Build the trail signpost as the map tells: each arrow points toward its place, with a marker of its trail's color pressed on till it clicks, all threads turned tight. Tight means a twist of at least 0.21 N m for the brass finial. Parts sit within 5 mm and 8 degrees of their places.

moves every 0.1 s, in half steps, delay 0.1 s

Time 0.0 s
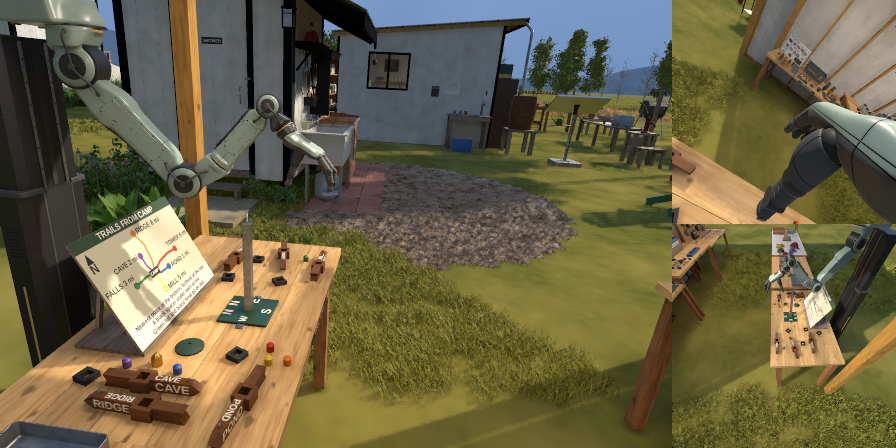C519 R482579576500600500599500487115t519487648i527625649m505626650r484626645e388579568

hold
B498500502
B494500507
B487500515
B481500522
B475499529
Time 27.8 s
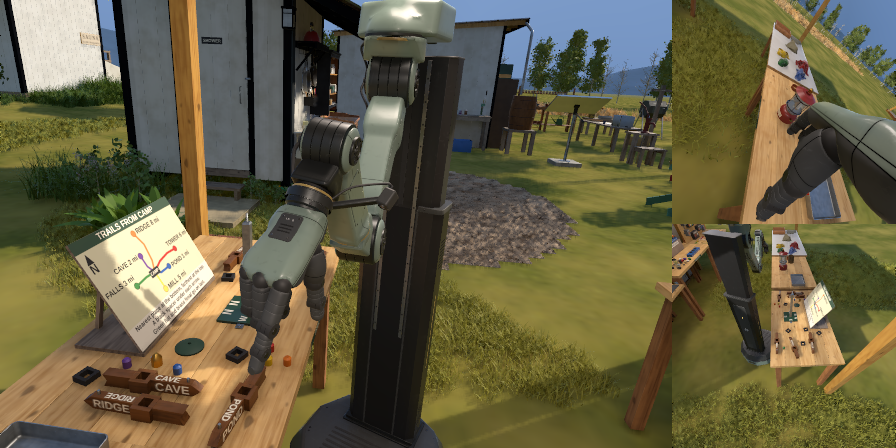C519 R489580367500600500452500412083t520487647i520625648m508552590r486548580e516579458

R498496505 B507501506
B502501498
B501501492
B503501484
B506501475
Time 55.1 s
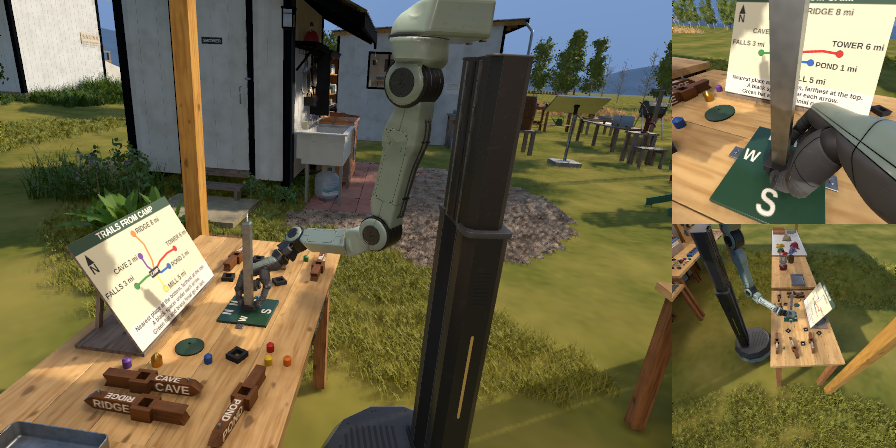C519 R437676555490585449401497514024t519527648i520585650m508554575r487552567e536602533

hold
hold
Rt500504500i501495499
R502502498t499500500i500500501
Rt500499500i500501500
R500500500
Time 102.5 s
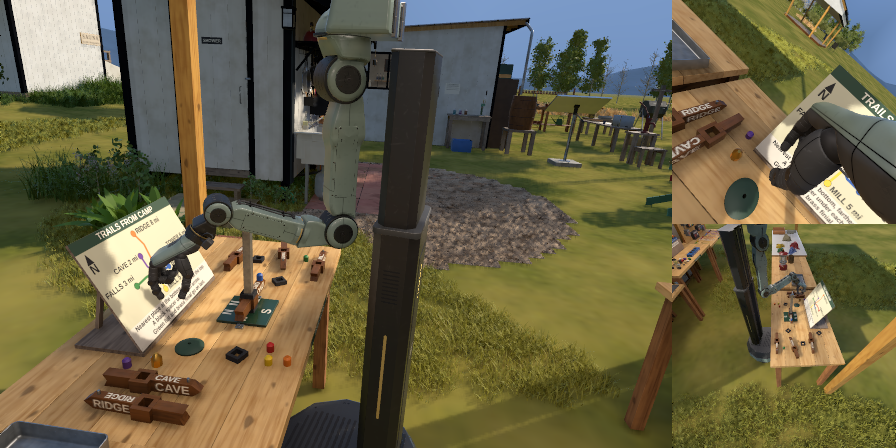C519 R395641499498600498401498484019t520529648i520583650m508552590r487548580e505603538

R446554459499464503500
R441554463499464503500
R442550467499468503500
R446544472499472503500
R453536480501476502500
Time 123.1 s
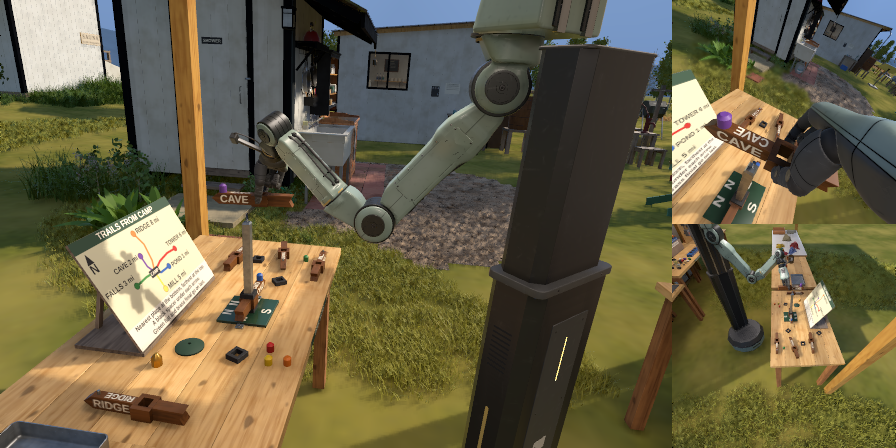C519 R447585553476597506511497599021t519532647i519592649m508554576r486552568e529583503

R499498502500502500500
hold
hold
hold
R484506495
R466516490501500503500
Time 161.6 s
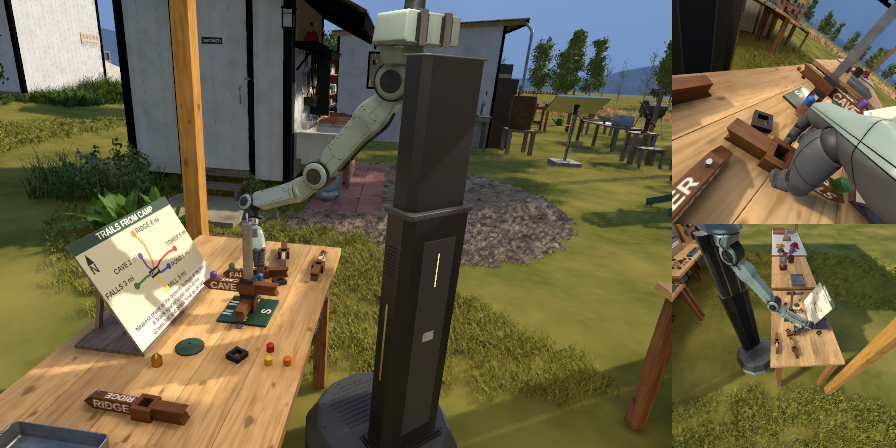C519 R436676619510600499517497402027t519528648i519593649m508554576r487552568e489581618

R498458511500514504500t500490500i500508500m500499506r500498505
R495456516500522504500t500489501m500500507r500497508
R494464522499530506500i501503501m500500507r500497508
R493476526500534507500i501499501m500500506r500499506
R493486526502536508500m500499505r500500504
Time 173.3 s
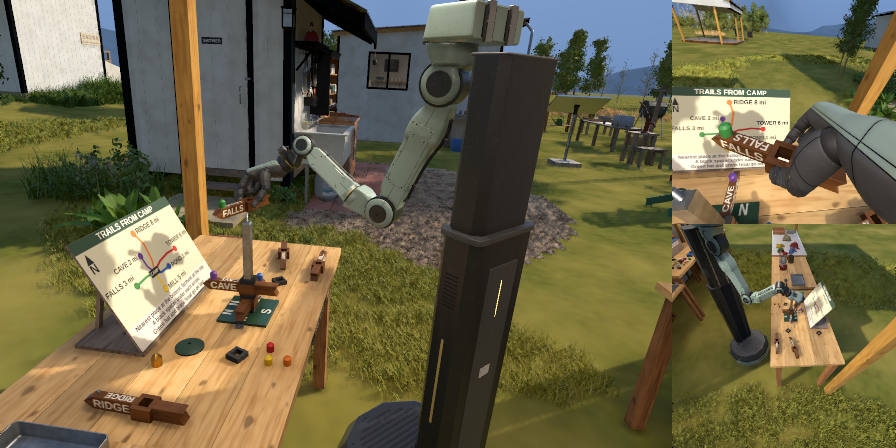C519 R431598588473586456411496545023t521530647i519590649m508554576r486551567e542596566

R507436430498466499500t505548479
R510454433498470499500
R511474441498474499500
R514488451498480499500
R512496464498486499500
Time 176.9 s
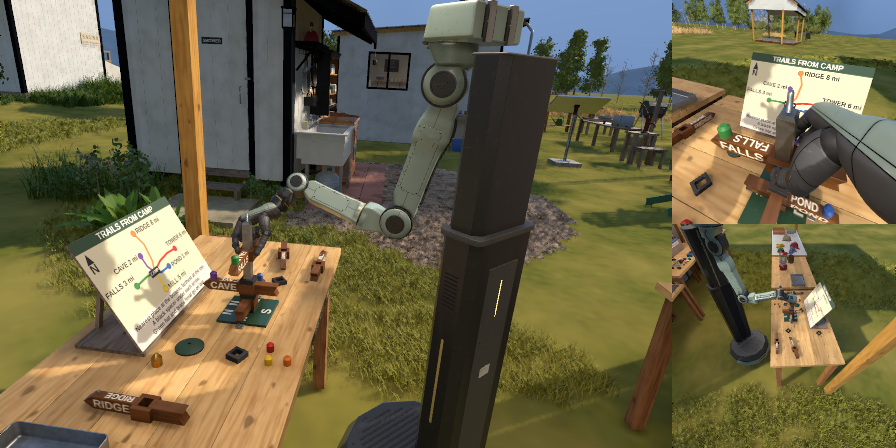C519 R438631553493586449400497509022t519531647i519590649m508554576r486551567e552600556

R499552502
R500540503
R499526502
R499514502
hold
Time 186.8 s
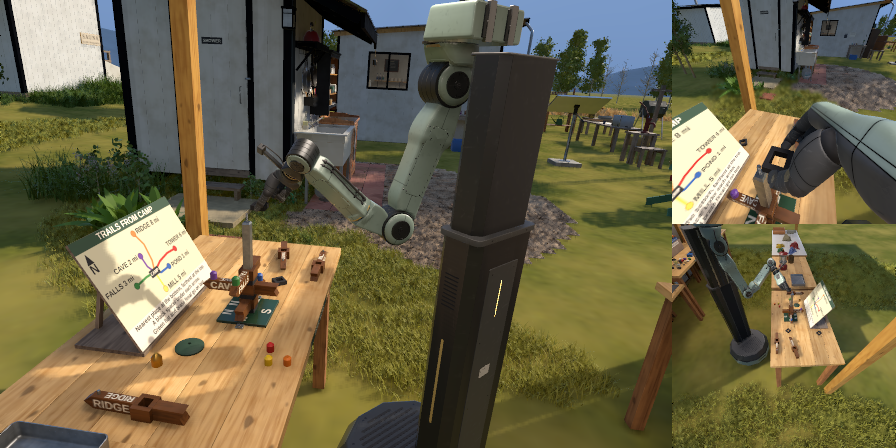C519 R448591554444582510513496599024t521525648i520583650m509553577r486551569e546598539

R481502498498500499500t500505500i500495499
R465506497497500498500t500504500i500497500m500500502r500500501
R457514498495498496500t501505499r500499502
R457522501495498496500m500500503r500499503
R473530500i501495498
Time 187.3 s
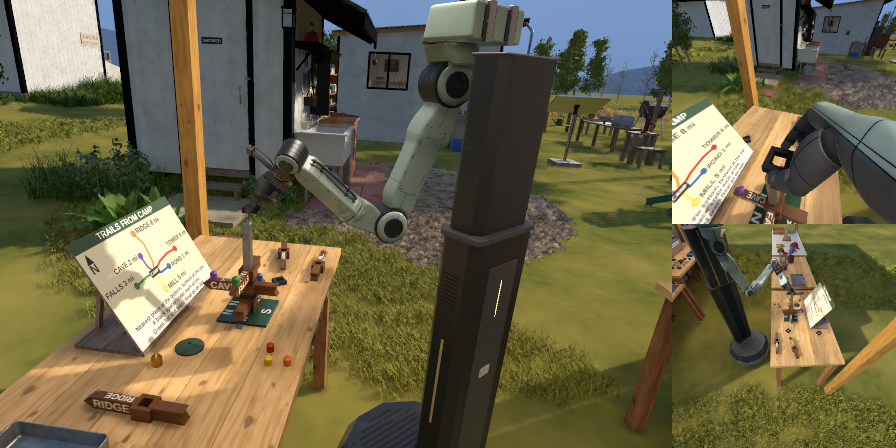C519 R441593553446584508512499599025t521525649i520585650m509553578r486551570e541597539

R493538500t500505499i501493498
R503536500499500502500t500504500i501494499r500500499
R503528500t500506499m500500499
R500522500t500507499i500493499
R499516502t501508499i501492499m500500498r500501498
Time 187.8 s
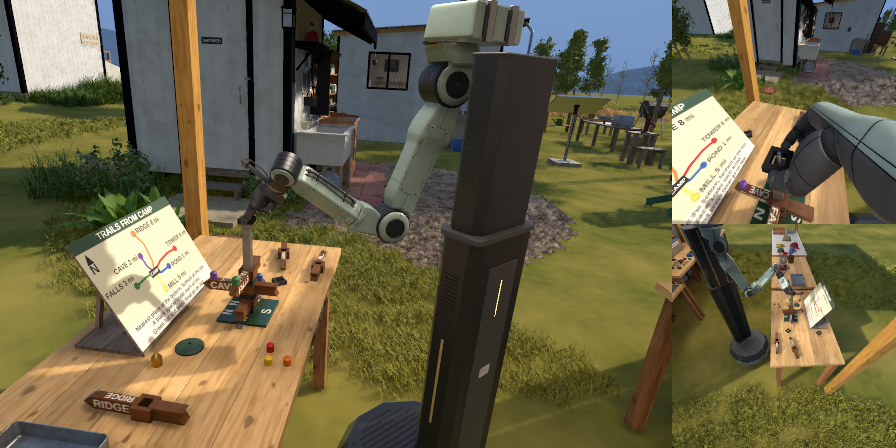C519 R438602553446584507512500599025t521525649i520584650m509553579r486550570e542597539

R500510500t500504500i500495499r500501499
Ri500496499m499500500r500500501
Rm500500502
Rr500499502
R500502500
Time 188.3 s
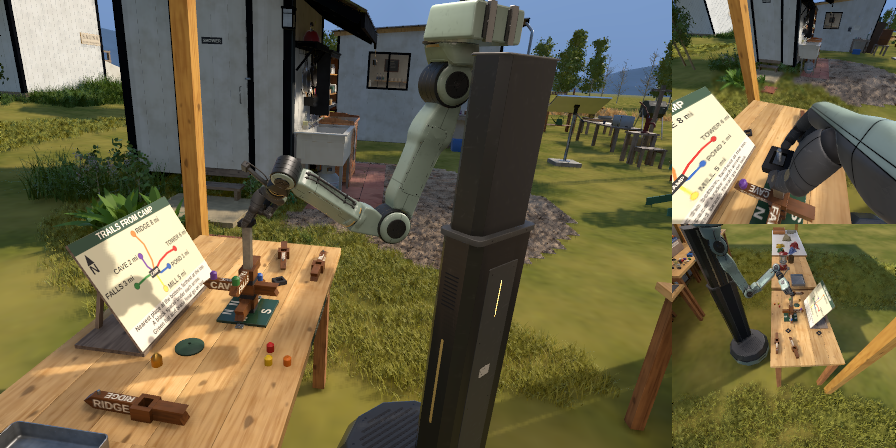C519 R438604553445584507512500599025t521525649i520584650m508553579r486551570e543598540

R500516500
R500532500
R500550500
R500564500
R500580500
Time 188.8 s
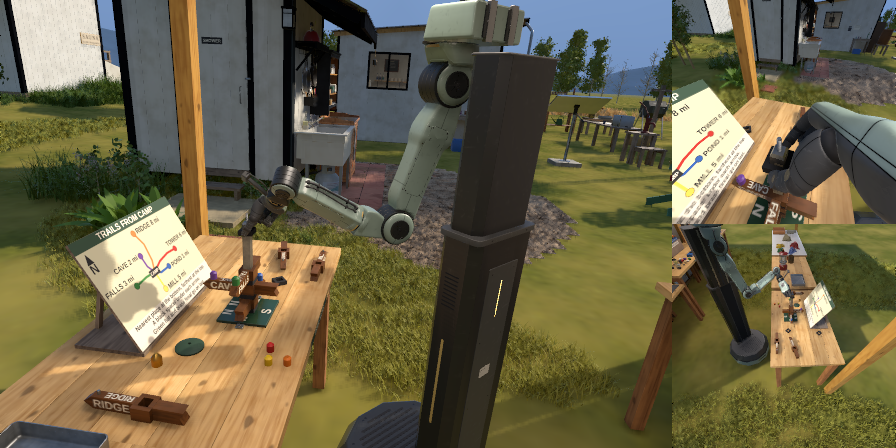C519 R438611553446584507512500599025t520525649i520584650m509553580r486550571e546599541

R500586500
R500580500
R500570500t501504499m500500501
R500554500t501505499i500495499
R500540500t501504499m499500500
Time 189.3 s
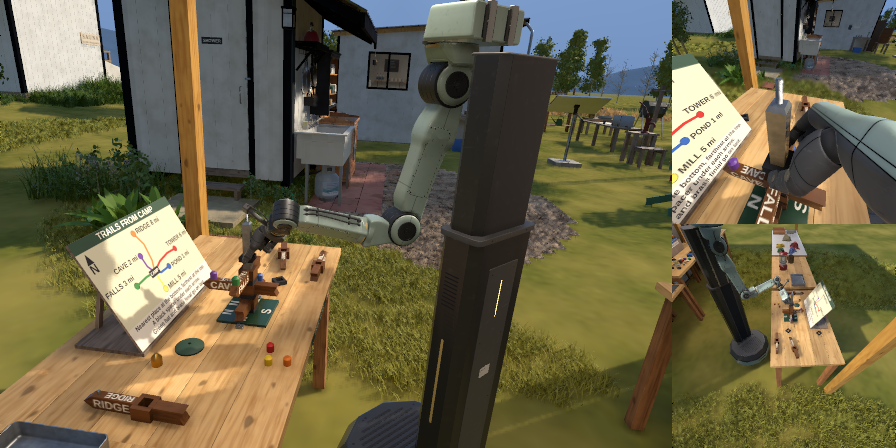C519 R438634553446584507512500599025t520525649i520584650m509553580r486550571e551600542

R500526500t501505499m500500499
R500516500t501506499i500493499r500501499
Rt501507499i501492499m500500498r500501498
R500502500t501508499m500500497r500501497
Rt501509499i501491498
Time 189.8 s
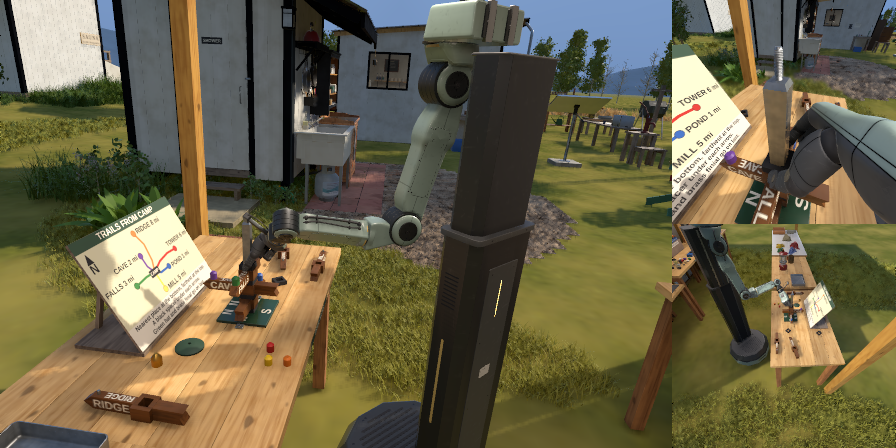C519 R438639553445583507512500599024t520525648i520584650m508553579r486551570e552600542

Rt501508499i501492498m500501498
Rt501505499i501495499
Rt500502500i500498500m500500501
R500498500t500499500i500500501r500500501
Ri500501500
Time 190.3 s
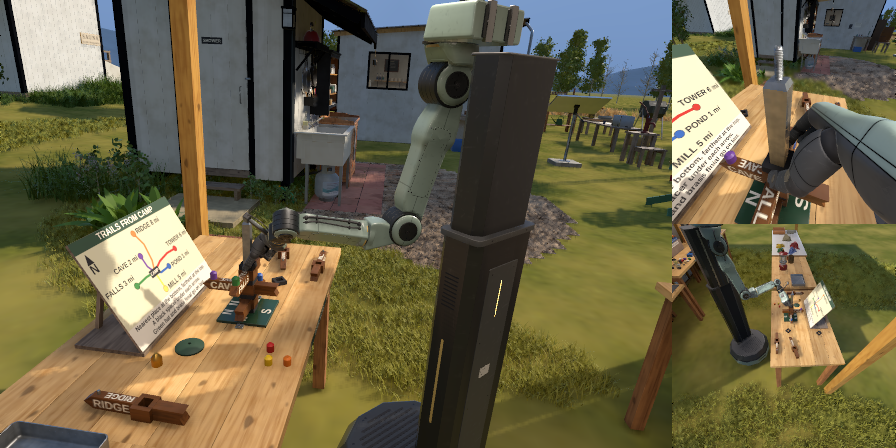C519 R438639553445584507512500599026t520525649i520584650m508554577r486551568e552600542

R502496501t500499500
R510486497500498500500t500499500i500501500
R522476494501494498500t500497500i500503500
R531472485500486497500t500495500i500507500m500499503r500499503
R536474479500476497500t499503500i500497500m500499512r500497511
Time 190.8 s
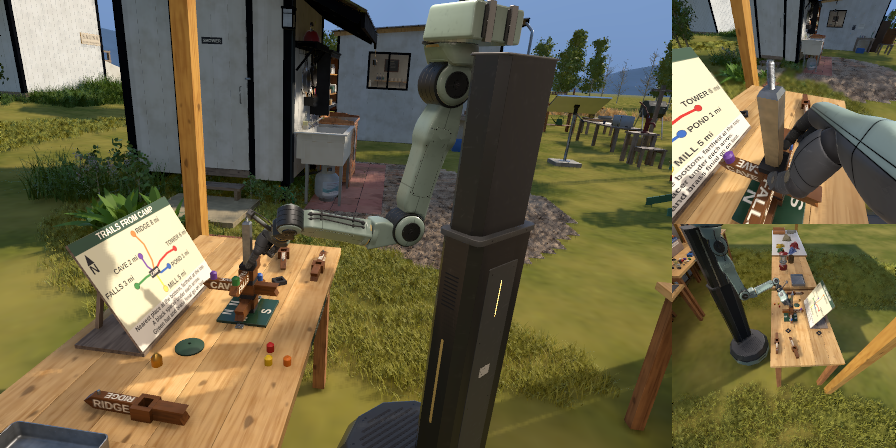C519 R442636552446584505508500600029t520522649i520587650m508554578r486551569e554601543

R533484475501470496500t499506500
R531494471500466493500
R527502470500464493500t500505500
R523508469502462494500i500495499m499500500r500500499
R520510470502462494500t499500500i500499500r500501500
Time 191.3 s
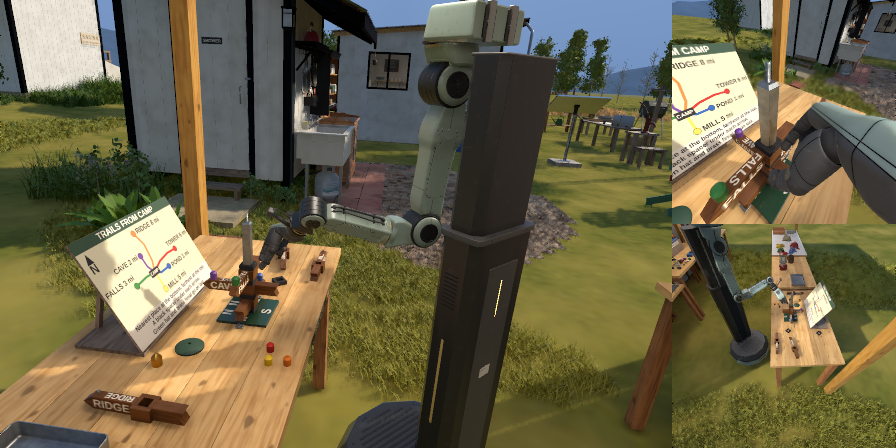C519 R451633544452587489477499597021t520528649i520584650m508552589r486548580e568602547

R519510472502464494500t500501500i500499500r500501500
R517512473502464494500i500501500m500500501r500500501
R516514472504464495500i500501500
R514512471504464495500
R514514471504462495500
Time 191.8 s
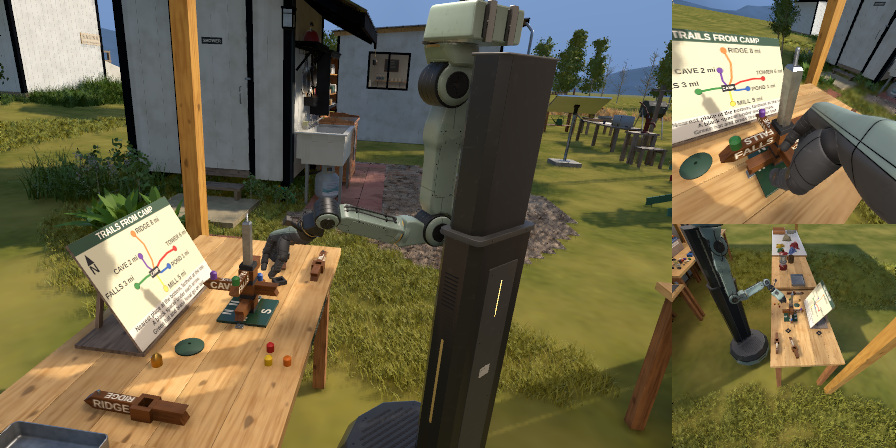C519 R456637535463590477445499583020t519529649i520583650m508552590r486549580e577603550

R512512474504462495500
R511512476504464495500
R509512474505464496500
R509512474505464496500
R508512476505464496500
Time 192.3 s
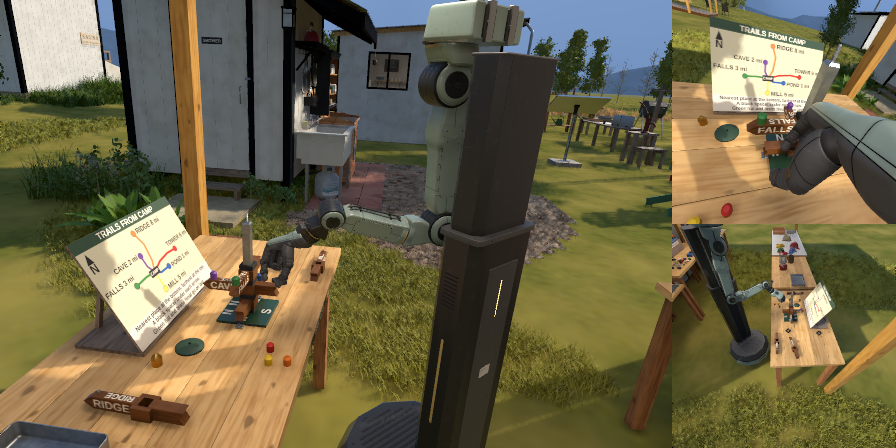C519 R460640527477593471419498558020t519529649i520583650m508552590r486548580e582602551

R507512478505464496500
R504512478507464498500
R503512480507464498500
R503512480506464499500
R501512478506464499500
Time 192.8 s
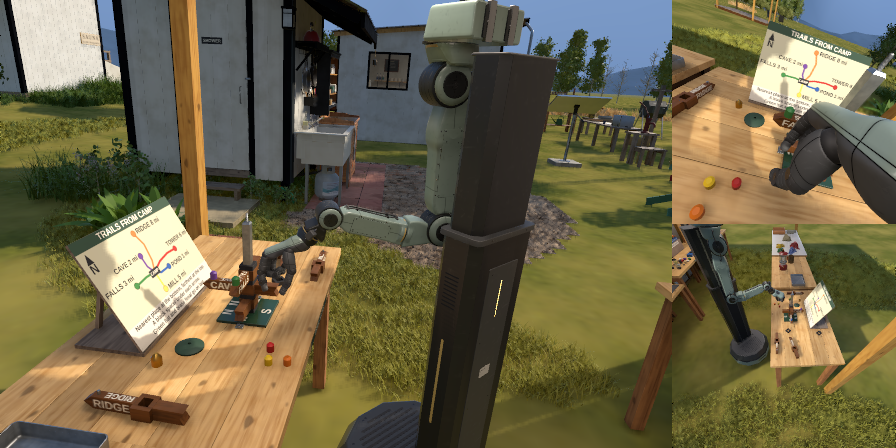C519 R462644521490595471404498526020t519529649i520583650m508552590r486548580e581602550

R500512480506464499500
R498512479507462500500
R498512479507462500500
R498512479507464500500
R498514479507464500500
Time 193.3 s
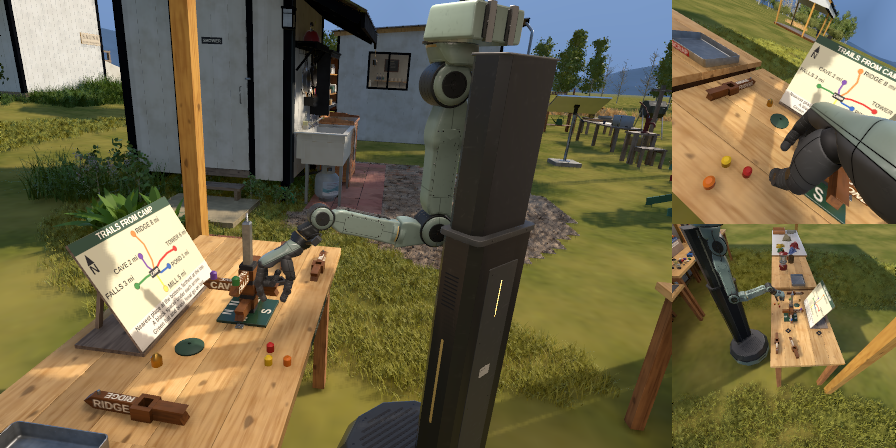C519 R462647515499597476400497494020t519529649i520583650m508552590r486548580e577603549

R499514477506464502500
R499512477506464502500
R499514477506464502500
R498514476505464504500
R499514477505464504500
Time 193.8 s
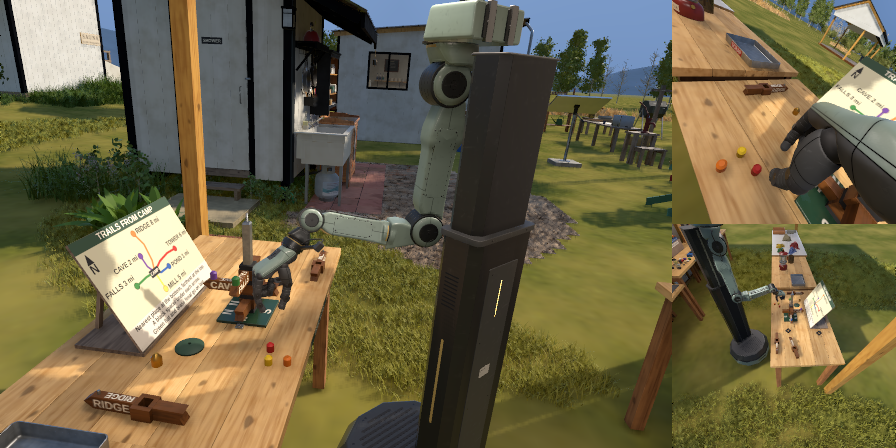C519 R462652509505599484410497456020t519529649i520583650m508552590r486548580e570603548

R499514477505464504500
R498514476505464504500
R499514474505464504500
R501514476504464505500
R499514477504464505500
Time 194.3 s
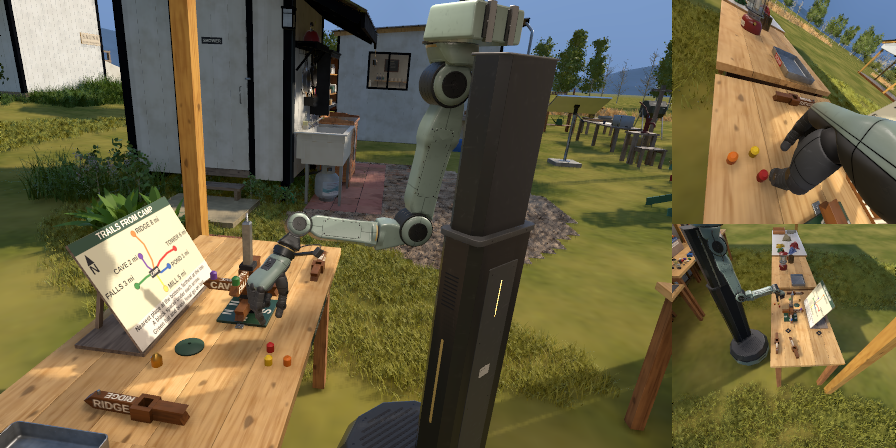C519 R461656502505599491431497427020t519529649i520583650m508552590r486548580e561602547

R498516476504464505500
R498516476502464507500
R499514477501466506500
R499512477502468504500
R500512480502472504500
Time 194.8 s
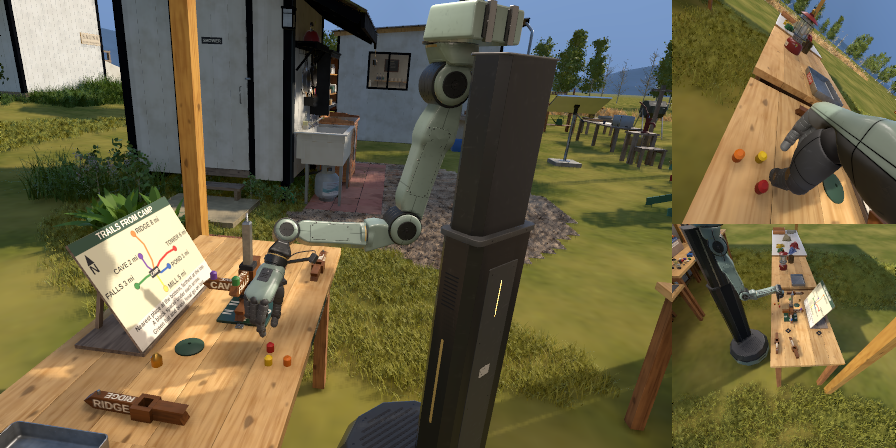C519 R461660496502600495460497408020t519529649i520583650m508552590r486548580e553601545

R499510484501478506500
R498506489499482504500
R500506493500486503500
R501504496500492500500
R501502496500496500500
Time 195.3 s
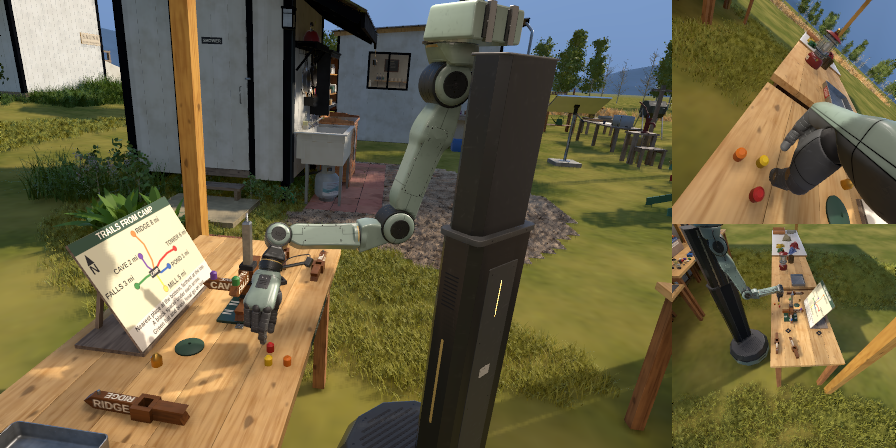C519 R461663492499600497478497402020t519529649i520583650m508552590r486548580e547599543

hold
hold
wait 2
R501514496
R502530491
R505544486
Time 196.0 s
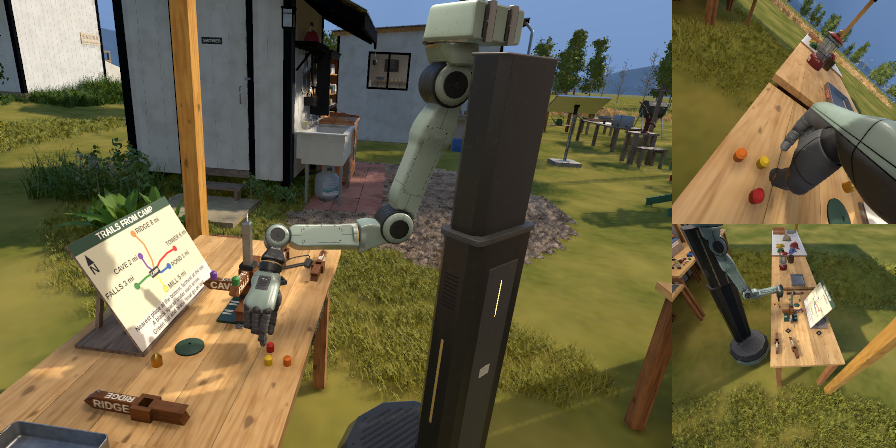C519 R461664491499600497479496402020t519529649i520583650m508552590r486548580e546599543

R505548486t500502500i500498500
R504546491t500505500i500495500
R504540495i500495500
R501528498t500505500i500494500
R500518500t500504500i501494500
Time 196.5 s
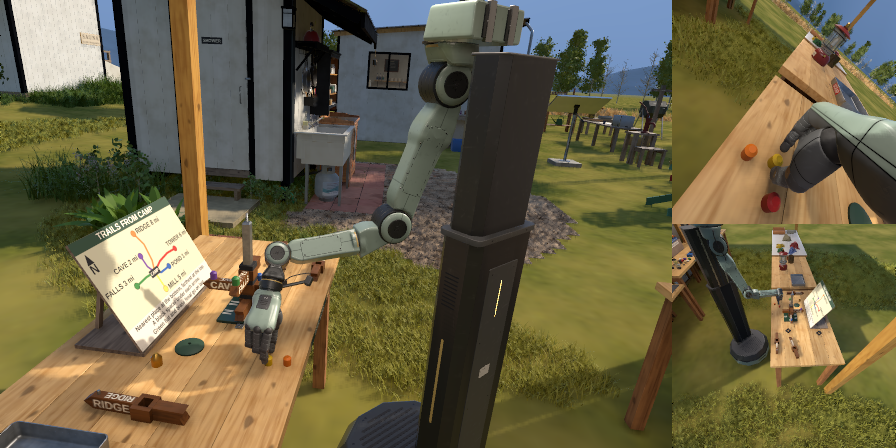C519 R462677488499600497479497402014t520533649i520580650m508552590r486548580e544598541

R500508500t500504500i501494500
Rt500504500i501494500
Rt500502499i500497499
Rt501509497i501491497m500500497r500500497
Rt501516495i502485494m500499496r500500496
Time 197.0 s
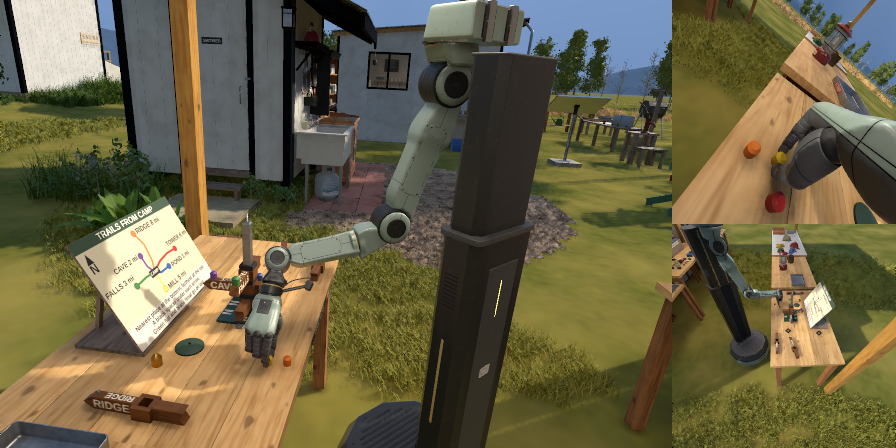C519 R462679488499600497479496402008t520536649i521574651m508552590r486548580e544598541

Rt502518495i503484494
R500498500i503484495m500500496r500500496
R500482503500502500500m500500496
R501466508500504500500m500500496r500500497
R504450521500508500500m500500496r500501497
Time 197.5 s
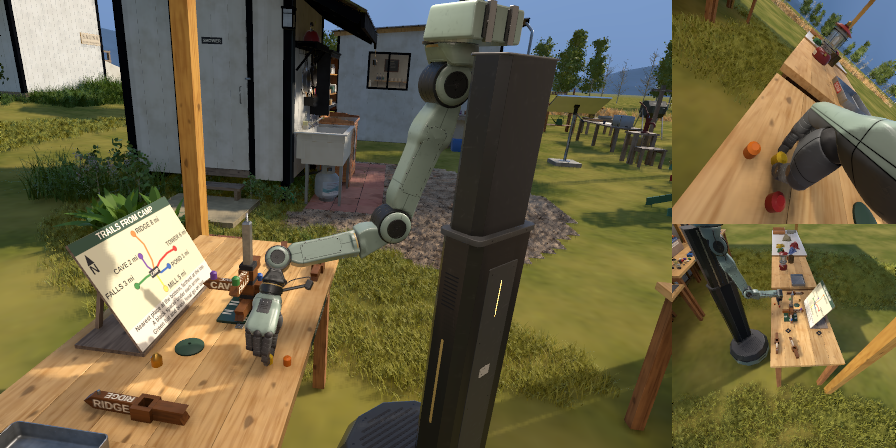C519 R462677489499600497479497402006t519538648i522573650m508552584r486549574e545598541

R508442536500514497500
R511442558500524497500m500500496r500501497
R516450579500534500500
R518464590500536500500m500501497r500501497
R519476592501536498500
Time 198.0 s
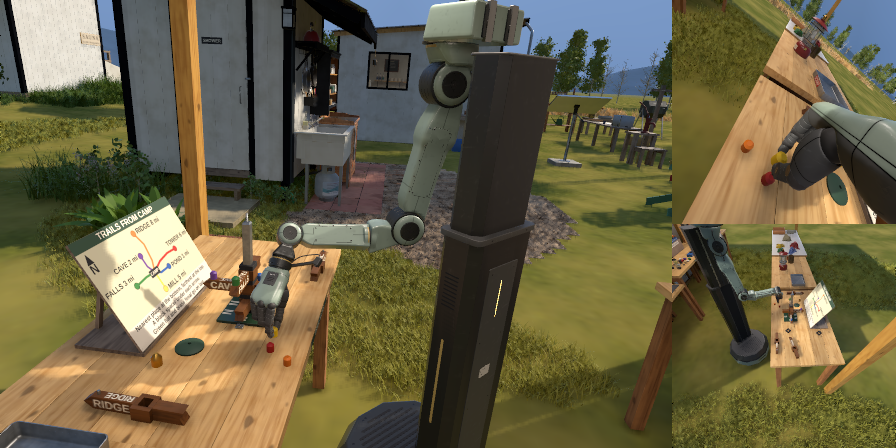C519 R464663502498600496461496408006t519538648i522573650m508552578r486550570e557601546

R518484590501538498500
R518490590501538498500m500501499r500501499
R518494590501538498500
R516496592501538498500
R517496595503538500500
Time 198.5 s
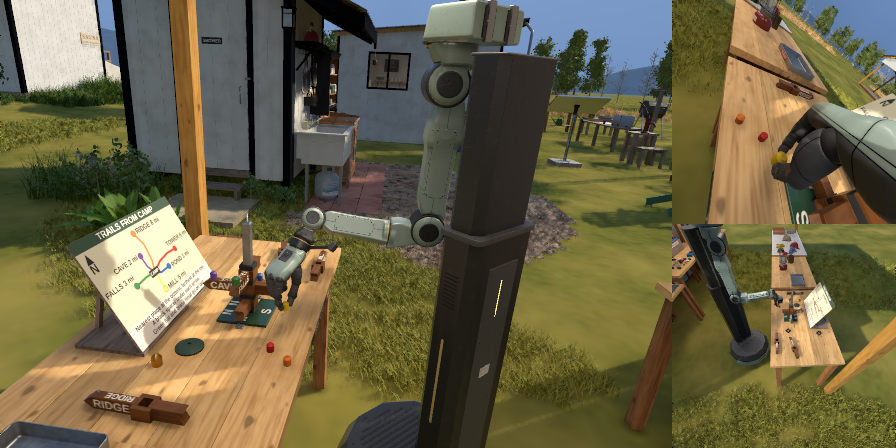C519 R469658527498600496431496428007t519538648i522573650m508554576r486551568e574603549

R516498596503538500500
R516500599503536500500
R516500599503536500500
R515502601503538500500
R514502602503538500500
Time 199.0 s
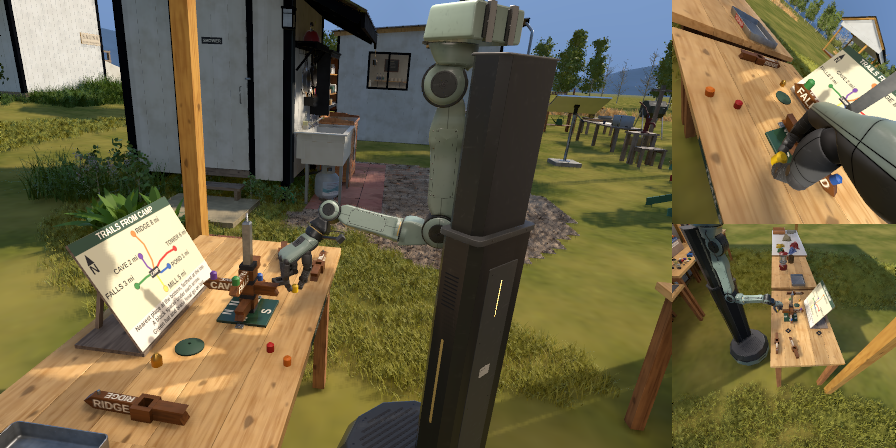C519 R474657551497600497412496453007t519538648i522573650m508554576r486551568e582602546

R514504605503538500500
R513506607503538500500t504517495
R513508607503538500500
R514508605503538500500
R517508605503538500500
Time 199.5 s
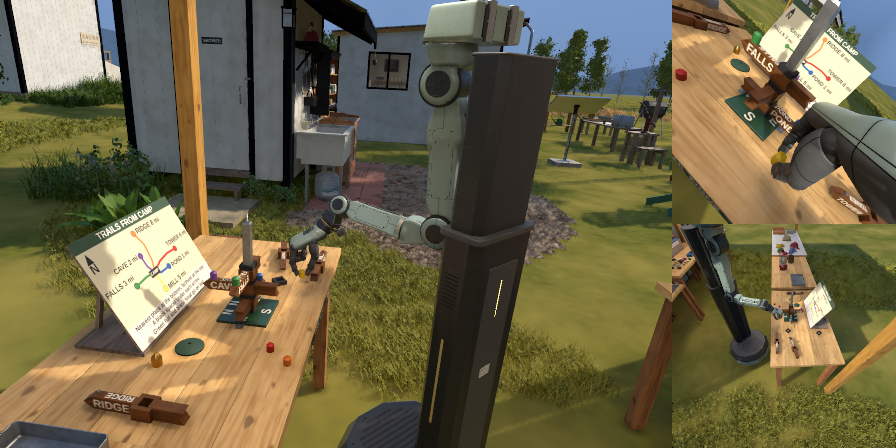C519 R478658582496600498400496491007t520538648i522573650m508554576r486551568e581602543

R518508603501538498500
R518506600501538498500
R520506597504538498500
R521506596504538498500
R522506594503538500500
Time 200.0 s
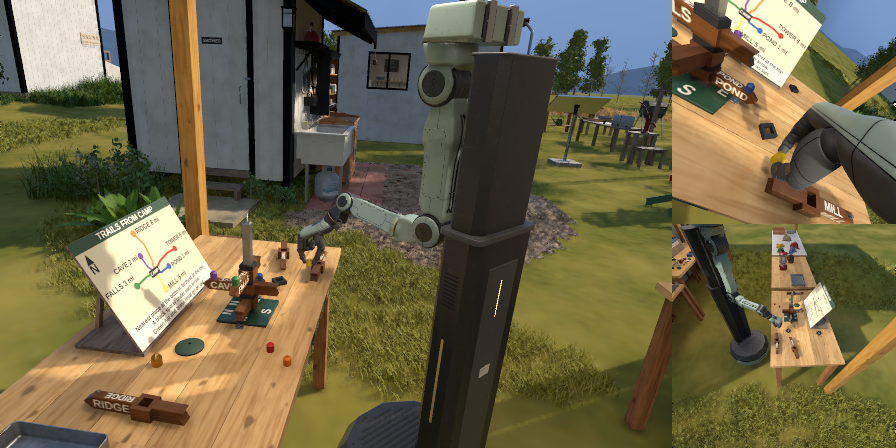C519 R483660610496600500404497527007t521538648i522573650m508554576r486551568e576603546

R522506594503538500500
R522506594503538500500
R524504592501538498500
R525504591501538498500
R525506591503538500500
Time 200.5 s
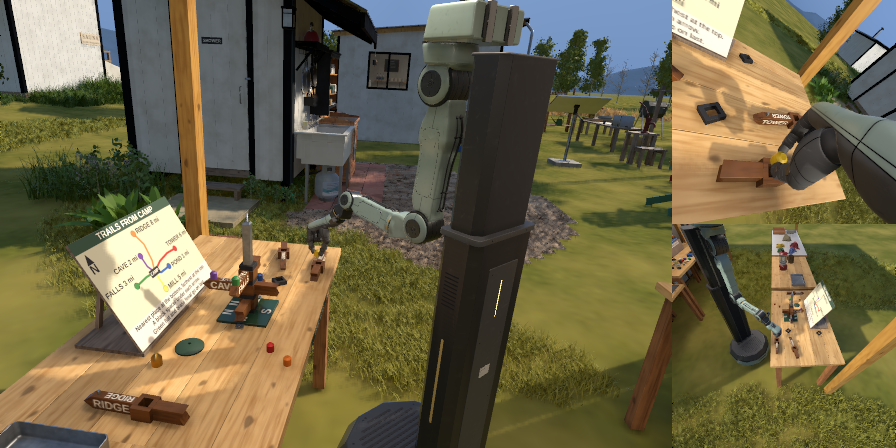C519 R489661636497600501420497559007t521538648i522573650m508554576r486551568e570603553

R524506588503538500500
R523502579501534498500
R519502572502530497500
R516504559502524497500
R514502545503520500500
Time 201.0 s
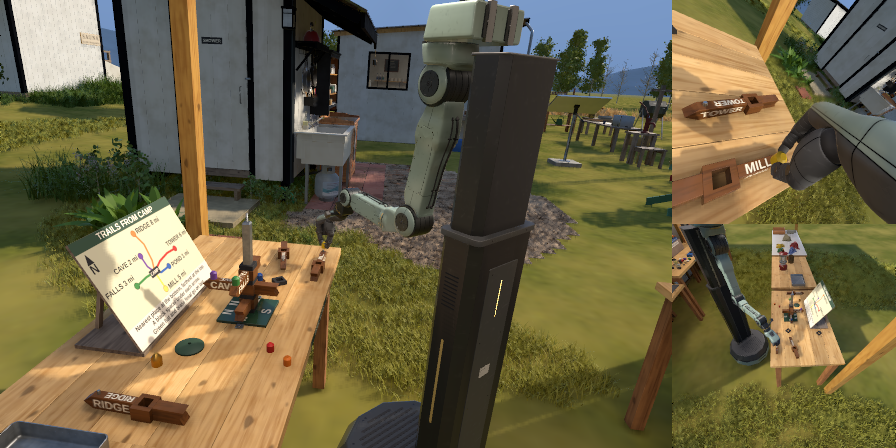C519 R496662658498600502443497582007t521538648i522573650m508554576r486551568e564601563

R511500533503514500500
R507502520501510498500
R502500511
hold
hold
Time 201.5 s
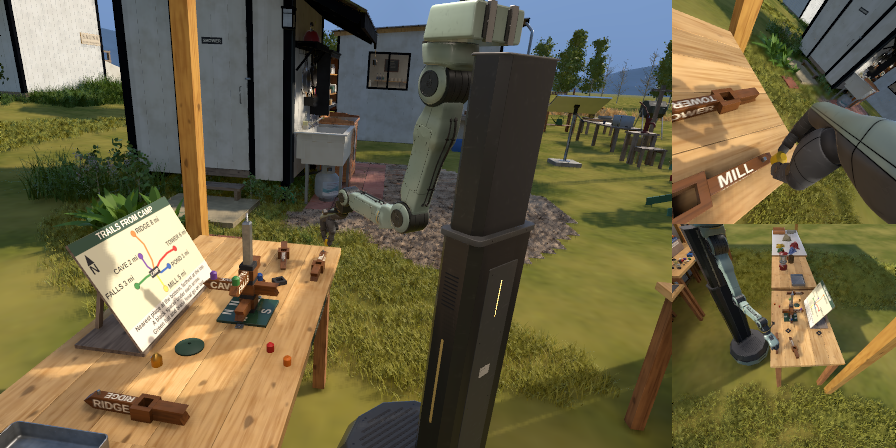C519 R498662666499600503454497589007t521538648i522573650m508554576r486551568e562600567

hold
hold
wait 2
R492508497
R484516495
R482518494
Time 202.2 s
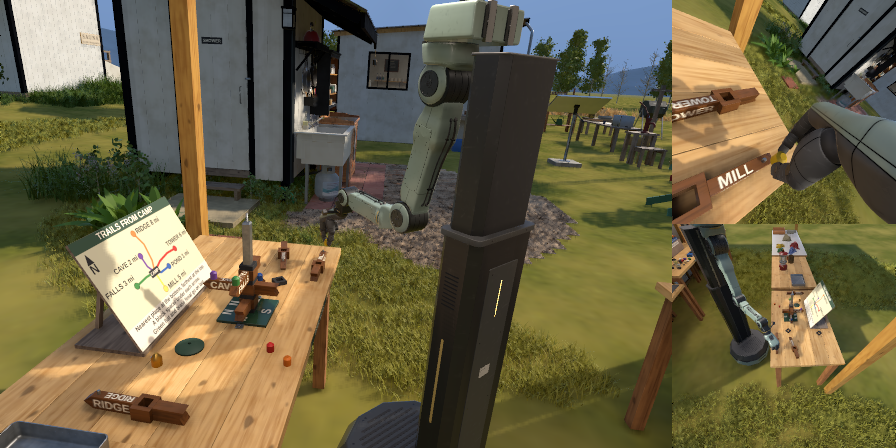C519 R497663666499600503454497589007t521538648i522573650m508554576r486551568e562600567

R486518495
R494518498
R497516500
R500514500
R500512500
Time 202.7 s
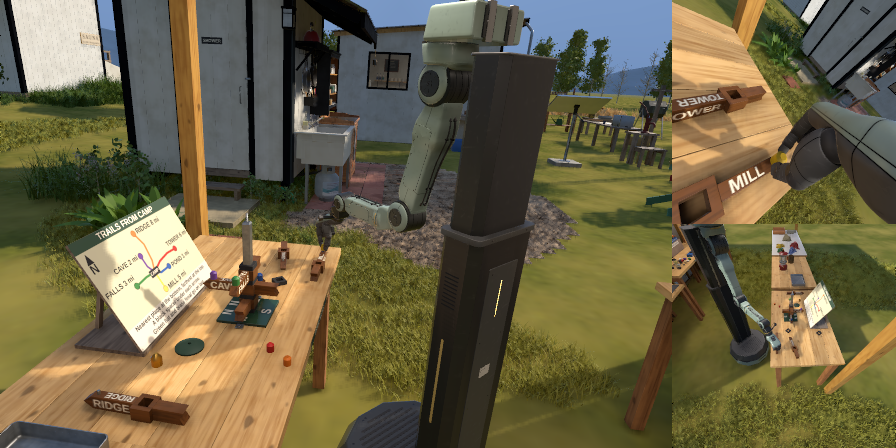C519 R494668665499600503454497589007t521537648i522572650m508554576r486551568e560600568

R501512498
R501512498
hold
hold
R503500500
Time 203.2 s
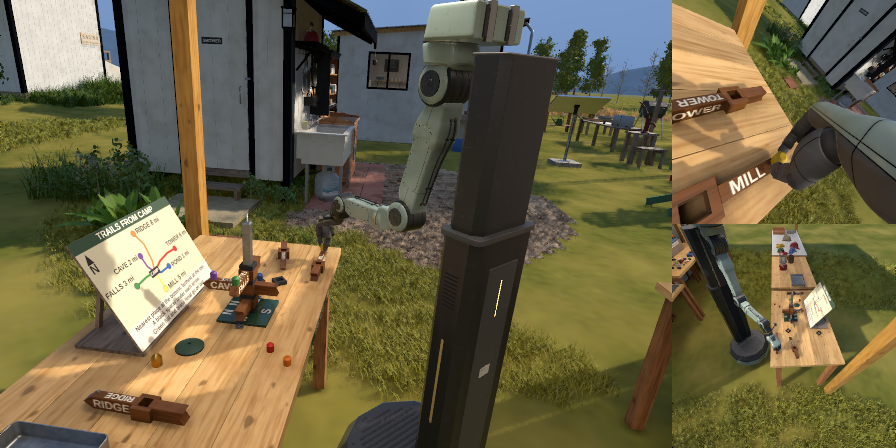C519 R494668665498600504454496588007t521537648i522572650m508554576r486551568e560600568

R506488499
R510478503
R516470505
R518478503
R513488502t501517495
